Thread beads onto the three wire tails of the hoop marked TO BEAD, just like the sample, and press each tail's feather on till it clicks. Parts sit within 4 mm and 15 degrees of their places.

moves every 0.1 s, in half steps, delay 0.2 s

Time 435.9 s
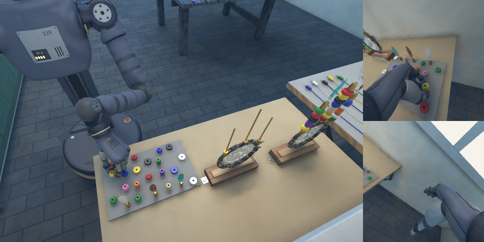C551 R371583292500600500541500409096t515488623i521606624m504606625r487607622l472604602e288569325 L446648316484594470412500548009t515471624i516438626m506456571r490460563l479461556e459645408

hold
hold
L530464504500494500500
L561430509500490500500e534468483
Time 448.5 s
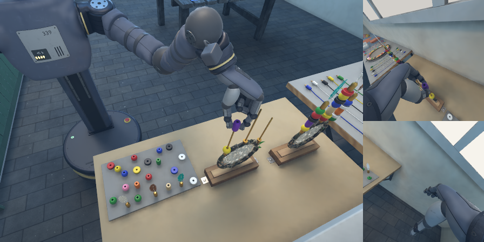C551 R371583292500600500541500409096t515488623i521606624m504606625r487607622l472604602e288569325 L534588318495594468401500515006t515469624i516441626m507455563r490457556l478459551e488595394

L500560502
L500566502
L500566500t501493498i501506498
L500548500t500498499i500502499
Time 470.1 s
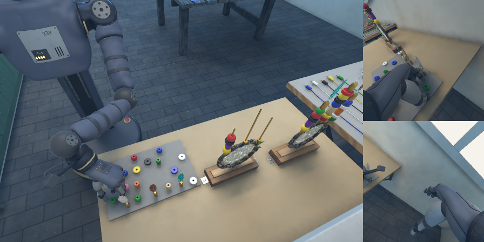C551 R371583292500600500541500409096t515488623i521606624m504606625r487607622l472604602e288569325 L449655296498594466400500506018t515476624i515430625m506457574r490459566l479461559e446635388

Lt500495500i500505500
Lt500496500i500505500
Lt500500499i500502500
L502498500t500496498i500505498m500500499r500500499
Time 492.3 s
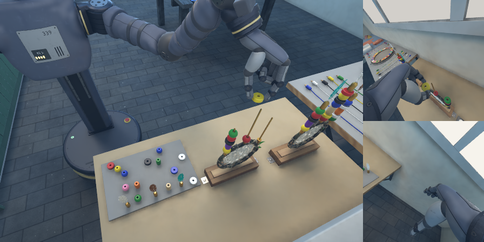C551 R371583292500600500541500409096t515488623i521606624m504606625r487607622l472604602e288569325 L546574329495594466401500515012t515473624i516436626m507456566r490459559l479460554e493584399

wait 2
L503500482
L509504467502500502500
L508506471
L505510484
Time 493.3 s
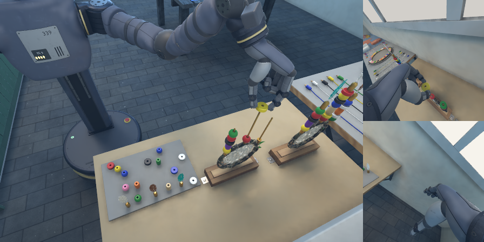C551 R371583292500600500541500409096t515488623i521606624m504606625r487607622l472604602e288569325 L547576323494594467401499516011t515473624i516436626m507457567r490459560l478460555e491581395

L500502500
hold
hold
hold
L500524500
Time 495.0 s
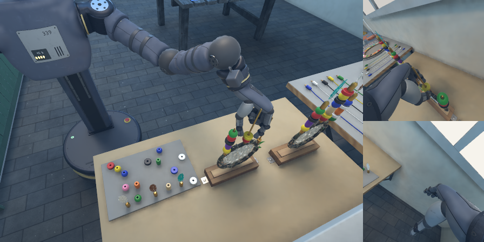C551 R371583292500600500541500409096t515488623i521606624m504606625r487607622l472604602e288569325 L548603323494594467401499515016t515475625i515433626m507457567r490459560l478460555e493602403

L490472521m500500505r500500503
L490474521m500500504l500500502
L490476525t500499500i500502500m500499504r500501503l501501502
L487474531500504500500t500494499i500507499m500499501r500501502
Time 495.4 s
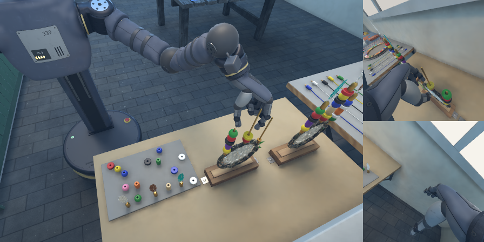C551 R371583292500600500541500409096t515488623i521606624m504606625r487607622l472604602e288569325 L546598328494594467401499515020t515478624i515428626m507457572r490459563l478460557e494601404

L485470537500510498500t500497500i500504500m500500501r500501502
L479472536502522496500t500496499i500504499
L471480530504532496500t499500500i500499500
L461494513504536496500
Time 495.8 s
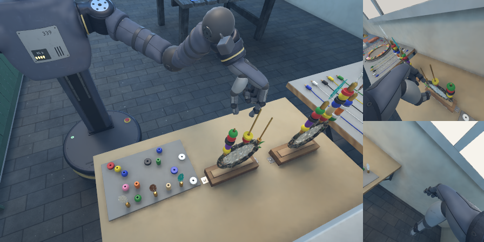C551 R371583292500600500541500409096t515488623i521606624m504606625r487607622l472604602e288569325 L543592334493594467402500520014t515474624i516433626m507457574r490460566l479461559e496602408

L456506496502538494500
L453516482502538494500t500501500
L456520476502538496500
L458522475502536496500
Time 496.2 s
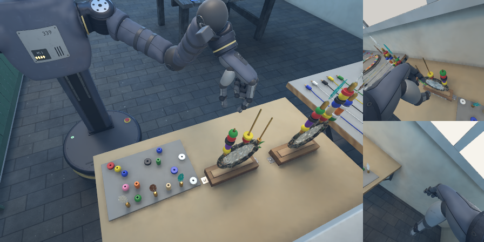C551 R371583292500600500541500409096t515488623i521606624m504606625r487607622l472604602e288569325 L535591336489595472411504546014t515474624i516432625m507457574r490460566l479461559e497604413

L460520473502536496500
L460522473502538494500
L460524473502538494500
L460524471502536496500
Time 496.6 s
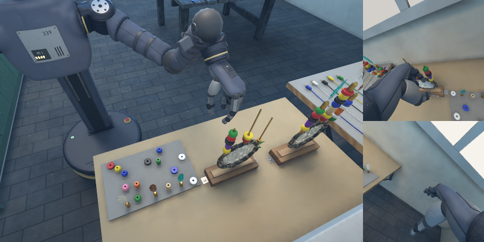C551 R371583292500600500541500409096t515488623i521606624m504606625r487607622l472604602e288569325 L525596331485596477427505568015t515474624i516432625m507457574r490460566l479461559e495607412

L462524469502536496500
L464524471502536494500
L464524471502536494500
L462524471502538494500
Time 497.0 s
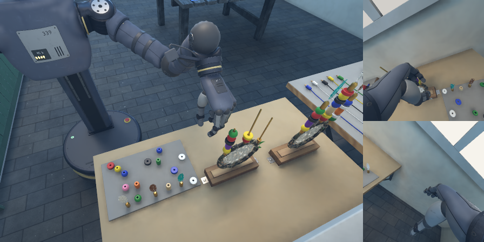C551 R371583292500600500541500409096t515488623i521606624m504606625r487607622l472604602e288569325 L517601325484597484449506586015t515474624i516432625m507457574r490460566l479461559e494609410

L464526471502538496500
L464530471502536496500
L466532471502536494500
L468532473502536494500
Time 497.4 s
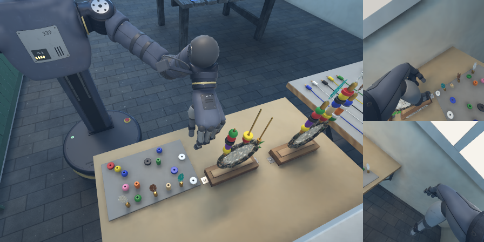C551 R371583292500600500541500409096t515488623i521606624m504606625r487607622l472604602e288569325 L509607319484598490474505596015t515474624i516432625m507457574r490460566l479461559e491610406

L468534475502536494500
L470536477502536496500
L472538478502536496500
L474540478502536494500
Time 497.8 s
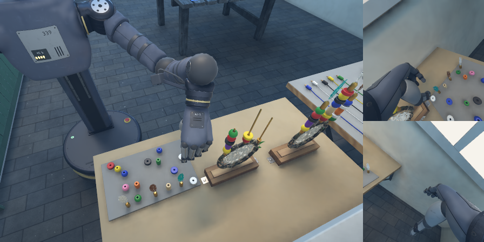C551 R371583292500600500541500409096t515488623i521606624m504606625r487607622l472604602e288569325 L502614314487599496501504600015t515474624i516432625m507457574r490460566l479461559e489610402

L474544480502538494500
L477546482502536494500
L479546484500534496500
L483546487500520498500
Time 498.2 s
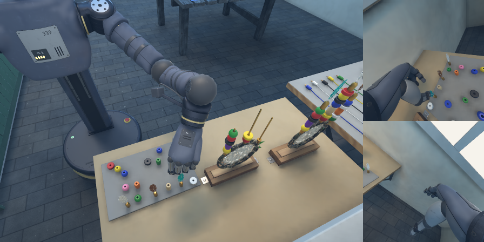C551 R371583292500600500541500409096t515488623i521606624m504606625r487607622l472604602e288569325 L497624309490599502529501596015t515474624i516432625m507457574r490460566l479461559e485609397

L485550489
L489552493
L493548493500500500500
L496530498
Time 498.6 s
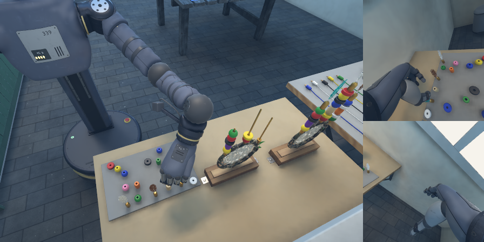C551 R371583292500600500541500409096t515488623i521606624m504606625r487607622l472604602e288569325 L493634306492600503540500592015t515474624i516432625m507457574r490460566l479461559e482610394

L498510500
hold
hold
L500520500
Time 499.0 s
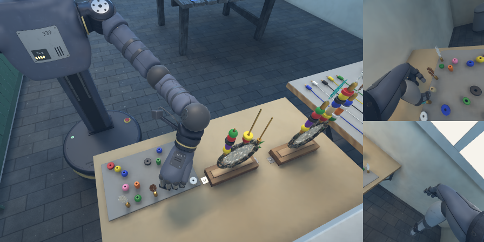C551 R371583292500600500541500409096t515488623i521606624m504606625r487607622l472604602e288569325 L492639306492600504540500592015t515474624i516432625m507457574r490460566l479461559e481613395

L498540498
L498534498
hold
L500502500
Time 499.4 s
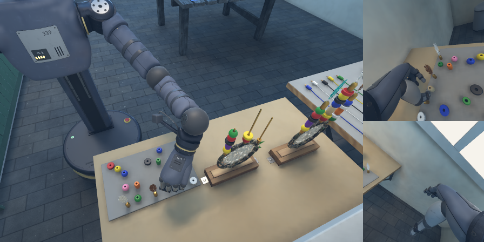C551 R371583292500600500541500409096t515488623i521606624m504606625r487607622l472604602e288569325 L492644306492600504540500592015t515474624i516432625m507457574r490460566l479461559e480615395

hold
hold
hold
hold
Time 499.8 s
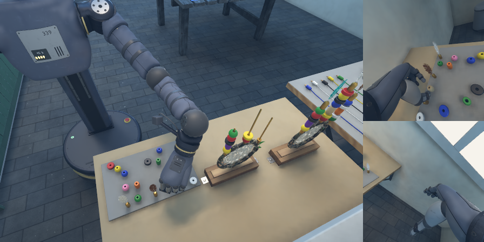C551 R371583292500600500541500409096t515488623i521606624m504606625r487607622l472604602e288569325 L492645305492600504540500592015t515474624i516432625m507457574r490460566l479461559e480616395

L496512500
L494526500
L494536500
L498534500
L500528500
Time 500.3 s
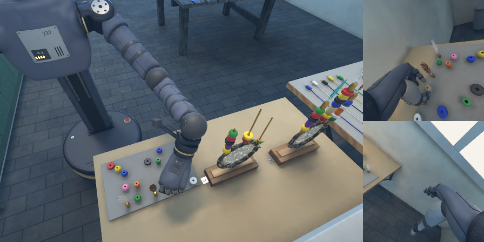C551 R371583292500600500541500409096t515488623i521606624m504606625r487607622l472604602e288569325 L492649305492600504540500592015t515474624i516432625m507457574r490460566l479461559e480617396

L500518502t500497500i499504500
L498508502t500496500
L500502500i500505500
Lt500497500i500505500
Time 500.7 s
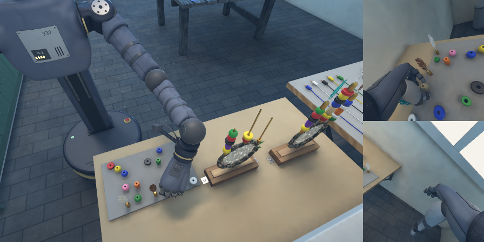C551 R371583292500600500541500409096t515488623i521606624m504606625r487607622l472604602e288569325 L491654305492600504540500592014t515474624i515433625m507457574r490460566l479461559e479619396

Lt500497500i500505500
Lt500497500i501506500
Lt500501500i500502499
L500488500t501496499i501506498m500500499r500499499l500500499
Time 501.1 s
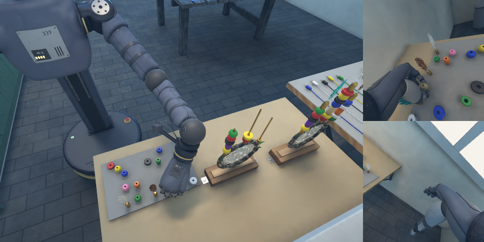C551 R371583292500600500541500409096t515488623i521606624m504606625r487607622l472604602e288569325 L491654305492600504540500592007t515470624i515439626m507457574r490460566l479461559e478619396

L500476500t501491498i501508497m500500497r500500497l500500497
L502466502i501507498l501500497
L502462504t501491498i501507498m500500497r500500497
L504460504i501508498m500500497r500500497l501499498
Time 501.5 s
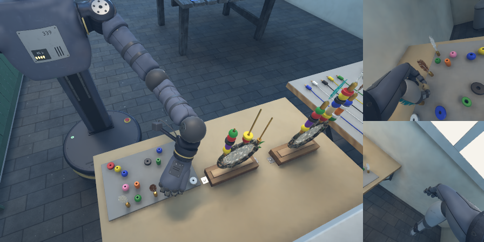C551 R371583292500600500541500409096t515488623i521606624m504606625r487607622l472604602e288569325 L492651305492600504540500592006t515470624i516441625m507457572r490460564l479461557e479618396

L505458506500498500500m500500497r500500497l500500498
L509448509500486500500m500500497r500500497l500500498
L513440513500474500500m500500497r500500497l500500498
L515438517500466500500
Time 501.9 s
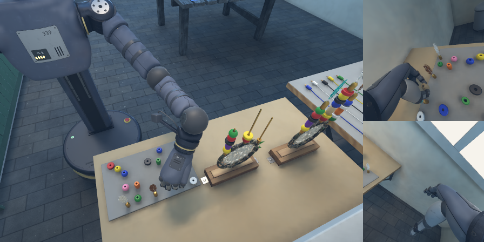C551 R371583292500600500541500409096t515488623i521606624m504606625r487607622l472604602e288569325 L492642306492600503539500592005t515469624i516441626m507457569r490460561l479461555e481616396

L518438520500464500500m500500497r500499498l500499498
L522440522500464500500
L524442524500462500500
L526444526502462500500m500499498r499499499l500499499
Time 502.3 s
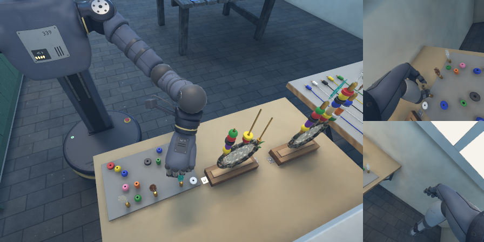C551 R371583292500600500541500409096t515488623i521606624m504606625r487607622l472604602e288569325 L496629310491600501515500599006t515469624i516441626m507456565r491460558l479460552e484616400

L528446528502464500500
L530446530500464500500e521484518
L531450533500464500500r500499499l500499500e521484518
L533452533500464500500e519482516
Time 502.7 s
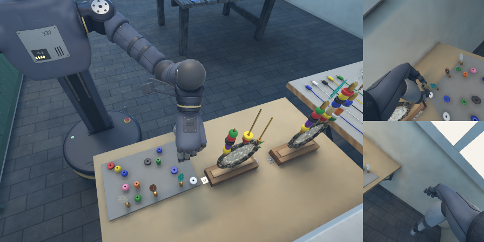C551 R371583292500600500541500409096t515488623i521606624m504606625r487607622l472604602e288569325 L502617316491600499487500599006t515469624i516441626m507455563r490459557l478459551e488614403

L533454535500462500500e515482511
L535454537500462500500
L535456537500464500500
L537458537502464500500
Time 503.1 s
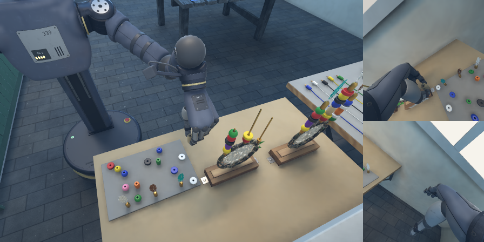C551 R371583292500600500541500409096t515488623i521606624m504606625r487607622l472604602e289569325 L509607323492600496460500592006t515469624i516441626m507455563r490458556l478458551e492610407

L537460537502464500500
L537458535500464500500
L539458535500462500500
L541458533502462500500
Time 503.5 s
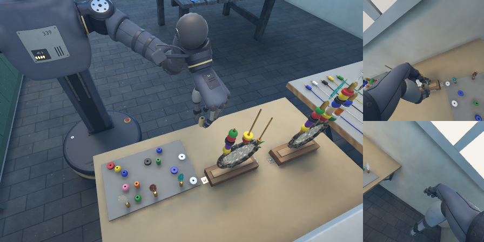C551 R371583292500600500541500409096t515488623i521606624m504606625r487607622l472604602e288569325 L517598331493600494437500578006t515469624i516441626m507455563r490458556l478458551e494606409

L544458528502464500500
L544456522500464498500
L547456518500462498500
L547456512500462500500
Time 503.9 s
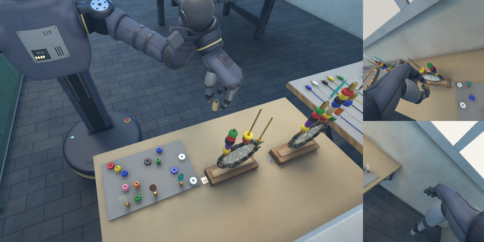C551 R371583292500600500541500409096t515488623i521606624m504606625r487607622l472604602e288569325 L525590337494600493420499560006t515469624i516441626m507455563r490458556l478458551e496600409

L548456502500464500500
L547458488500464500500
L544462473502464498500
L539466459500472498500
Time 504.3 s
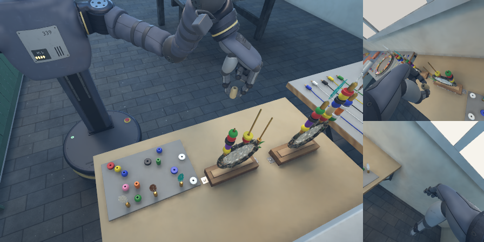C551 R371583292500600500541500409096t515488623i521606624m504606625r487607622l472604602e288569325 L537579339496600491406499533006t515469624i516441626m507455563r490458556l478458551e497590405

L534472451500482498500
L523484460
L512492473
hold
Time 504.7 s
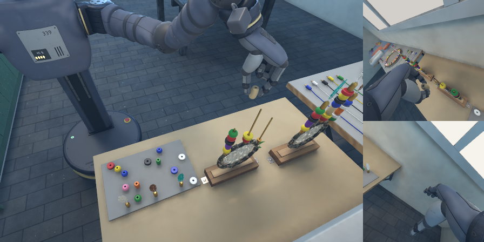C551 R371583292500600500541500409096t515488623i521606624m504606625r487607622l472604602e288569325 L545573330498600492401499515006t515469624i516441626m507455563r490458556l478458551e491575395

L502500496
hold
hold
L500498498
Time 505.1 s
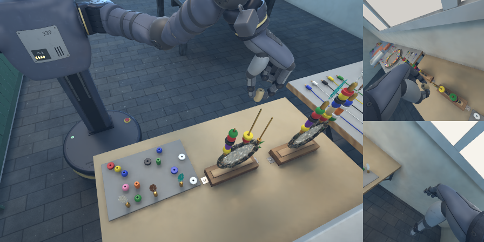C551 R371583292500600500541500409096t515488623i521606624m504606625r487607622l472604602e288569325 L546572328499600492401500515006t515469624i516441626m507455563r490458556l478458551e489570393

hold
L500498498
hold
hold
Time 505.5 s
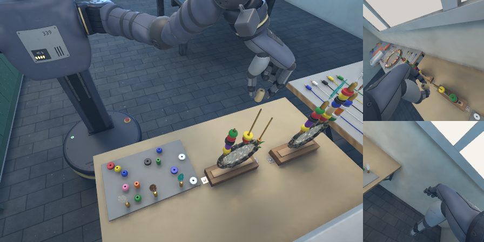C551 R371583292500600500541500409096t515488623i521606624m504606625r487607622l472604602e288569325 L546572328499600492401500515006t515469624i516441626m507455563r490458556l478458551e488570393

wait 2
L503504482
L507506468498500502500
L506508472
L507508489
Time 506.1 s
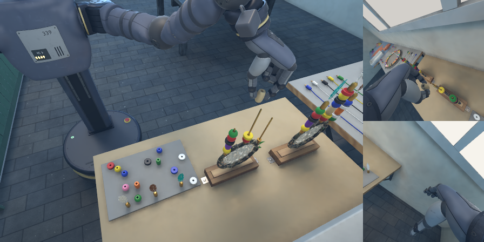C551 R371583293500600500541500409096t515488623i521606624m504606625r487607622l472604602e288569325 L547572327498600492401500515006t515469624i516441626m507455563r490458556l478458551e487569392

L506510498
L506512502
L504510500
L500506500
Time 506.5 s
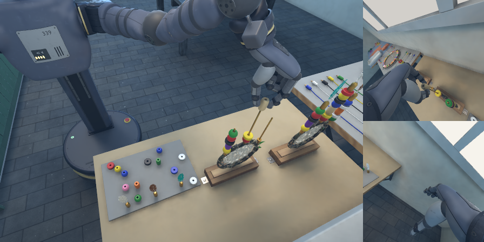C551 R371583292500600500541500409096t515488623i521606624m504606625r487607622l472604602e288569325 L548574323498600491401499516006t515469624i516441626m507455563r490458556l478458551e485565390

hold
hold
hold
L500516502486500501500
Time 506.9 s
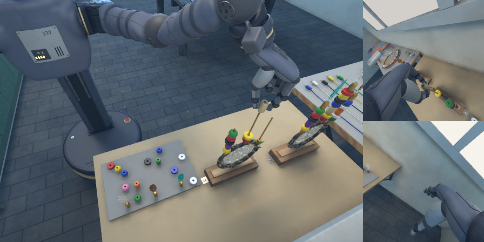C551 R371583292500600500541500409096t515488623i521606624m504606625r487607622l472604602e288569325 L548576323498600491401499516006t515469624i516441626m507455563r490458556l478458551e486567390

L500532504472500504500
L503548508467500505500
L503550508467500505500
L500552506480500504500
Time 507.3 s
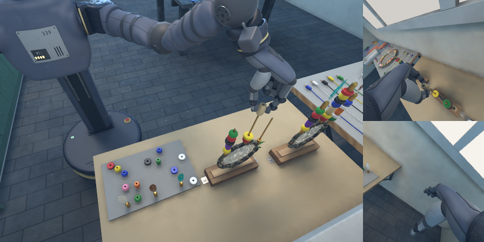C551 R371583292500600500541500409096t515488623i521606624m504606625r487607622l472604602e288569325 L548579323497598481401500516006t515469624i516441626m507455563r490458556l478458551e490577393

L500554502
L500560500e505540518
L500560500t501493498i501505498r500499500e504538520
L500542500t500498499i500502499
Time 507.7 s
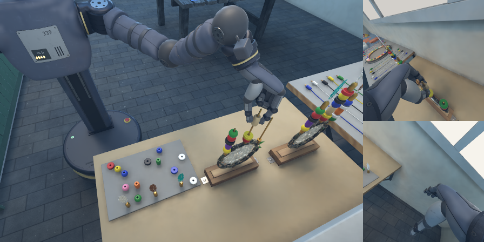C551 R371583292500600500541500409096t515488623i521606624m504606625r487607622l472604602e288569325 L548590323495594466401500516006t515469624i516441626m507455563r490458556l478458551e493592400

L500522500t500501500i500499500r500501500
L500508500t500502500i500498500r500501500
L500502502t500503500i500497500
L501498514t500504500i499496500
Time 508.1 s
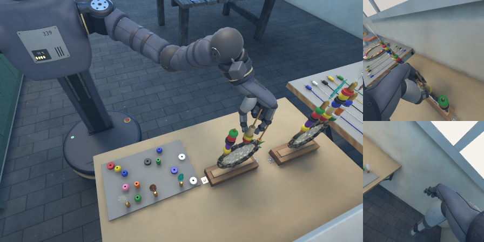C551 R371583292500600500541500409096t515488623i521606624m504606625r487607622l472604602e289569325 L548599323494594466401500515008t515470624i516440626m507455563r490458556l478458551e494598403

L502496528i499494500m500499503r500500503l501502502
L500494548t500501500m500501504r500501504l500501503
L493496564m499501508r500501507l500502505
L470510568m499500505
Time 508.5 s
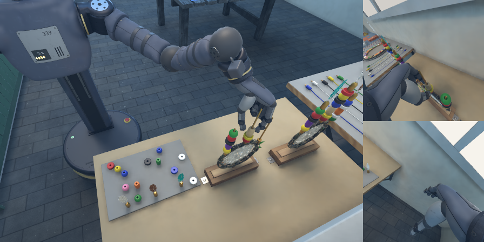C551 R371583292500600500541500409096t515488623i521606624m504606625r487607622l472604602e289569325 L548599326495594466401500516014t515474624i515435626m507455564r490458557l478459552e495600405

L447528564t500503500i500497500m500499504r500500504l500500502
L426542546m500500502l501500502
L416550527t500502500m500500502r500500502
L411556513m500500502l500500502
